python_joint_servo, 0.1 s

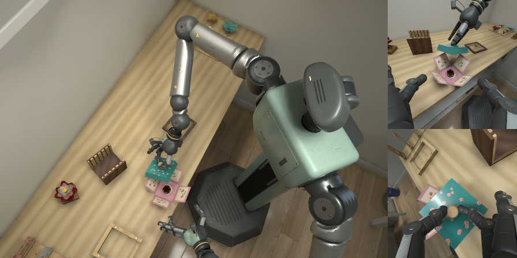R joints 75 67 -121 126 -9 -30 -150, 452 -187 137, 49 39 -78, 6 -91 -42, 15, tips 0 -17 144, 23 82 144, 0 16 146, -23 84 143. L joints 29 53 -54 106 -43 17 125, 442 56 191, 4 -90 -44, -100 -5 0, 94, tips 0 57 145, 23 -103 129, 0 -55 147, -23 -99 133. Torso joints 910. Base. Camera 628 201 1494, -25 -33 -91, -92 38 12
right.servo_j([1.305, 1.176, -2.113, 2.196, -0.158, -0.521, -2.611])
right.gripper.move(0.015)
right.move_thumb(0.000, -0.017, 0.144)
right.move_index(0.023, 0.082, 0.144)
right.move_middle(0.000, 0.016, 0.146)
right.move_ring(-0.023, 0.084, 0.143)
left.servo_j([0.510, 0.925, -0.937, 1.859, -0.756, 0.289, 2.178])
left.gripper.move(0.094)
left.move_thumb(0.000, 0.057, 0.145)
left.move_index(0.023, -0.103, 0.129)
left.move_middle(0.000, -0.055, 0.147)
left.move_ring(-0.023, -0.099, 0.133)
torso.move(0.910)
base.move(0.000, 0.000, 0.000)

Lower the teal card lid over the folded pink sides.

right.servo_j([1.304, 1.174, -2.113, 2.195, -0.157, -0.522, -2.611])
right.gripper.move(0.000)
right.move_thumb(0.000, -0.002, 0.138)
right.move_middle(0.000, -0.007, 0.136)
right.move_ring(-0.023, 0.088, 0.141)
left.servo_j([0.509, 0.924, -0.938, 1.856, -0.755, 0.288, 2.175])
left.gripper.move(0.095)
left.move_middle(0.000, -0.056, 0.147)
left.move_ring(-0.023, -0.103, 0.128)
